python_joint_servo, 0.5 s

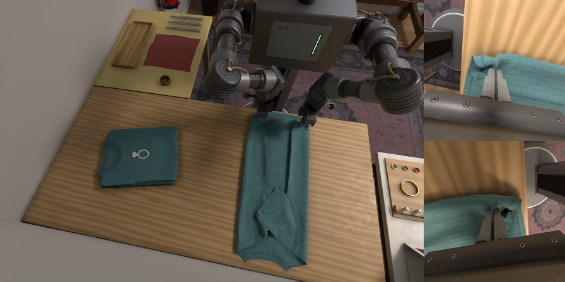R joints 99 2 -115 135 -64 -9 128, 305 -81 39, -4 0 -100, -100 0 4, 3. L joints 106 4 -128 139 -51 -13 125, 304 123 39, -4 0 -100, 100 1 -4, 2. Torso joints 687. Base. Camera 960 -161 1016, -44 -11 -89, -19 98 -3
right.servo_j([1.725, 0.040, -2.012, 2.357, -1.123, -0.157, 2.238])
right.gripper.move(0.003)
left.servo_j([1.857, 0.062, -2.231, 2.432, -0.898, -0.222, 2.185])
left.gripper.move(0.002)
torso.move(0.687)
base.move(0.000, 0.000, 0.000)

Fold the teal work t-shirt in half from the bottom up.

right.servo_j([1.676, 0.010, -2.053, 2.366, -1.143, -0.262, 2.272])
right.gripper.move(0.024)
left.servo_j([1.797, 0.033, -2.263, 2.439, -0.917, -0.332, 2.216])
left.gripper.move(0.024)
